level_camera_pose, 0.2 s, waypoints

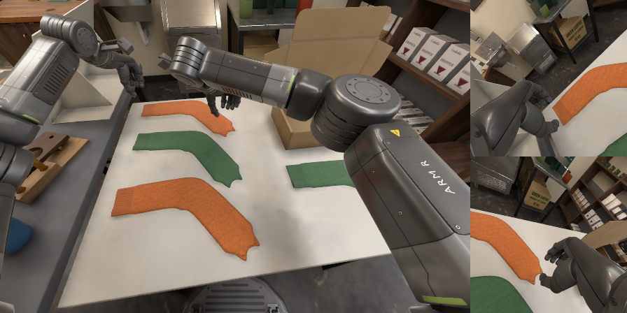R -46 354 473, 2 100 4, 49 -4 87, 31, tips 15 26 123, 21 70 125, 4 73 125, -12 74 122, -28 76 109. L -334 332 559, 0 100 4, -7 4 -100, 39, tips 15 -20 124, 21 -74 125, 4 -75 125, -12 -74 122, -28 -76 109. Base. Head 0 43. Camera 423, 0 78 62, 100 0 0
R489588368502600504549496587031t500500500i500500500m500500500r500500500l500500500 L416583390500600504493504400039t500500500i500500500m500500500r500500500l500500500 B500500500 E500500

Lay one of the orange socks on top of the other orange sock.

R486593369502600504549496587037t500495501i500502501m500500501 L413591393500600504494504400029t500499500i500501500m500501500
